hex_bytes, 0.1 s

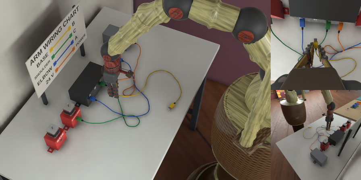R -114 1444 1074, 1 100 0, 33 -1 95, 15. Base. Camera 2338, -1 80 60, 100 1 0

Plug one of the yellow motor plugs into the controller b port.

8947F183A7FE7FC83EFFF800800800
